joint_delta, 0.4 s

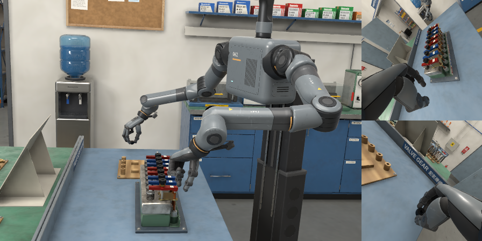R joints -13 47 21 60 80 -47 -51, 331 -699 61, 0 0 -100, 100 -8 0, 17, tips 16 30 123, 25 63 125, 6 63 124, -14 42 57. L joints 15 64 -24 103 90 -58 -60, 539 299 216, 17 4 -98, -25 97 0, 13, tips 16 -26 123, 25 -67 125, 6 -43 74, -13 -40 67. Torso joints 890. Base. Camera 1129 1417 719, -44 -87 -23, -89 45 5

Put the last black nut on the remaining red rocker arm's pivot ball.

R410504498676519460496485t501509498i500495499m500496499r500500500 L501499499499500500499501t500500500i500500500m500500500r500500500 B500500500
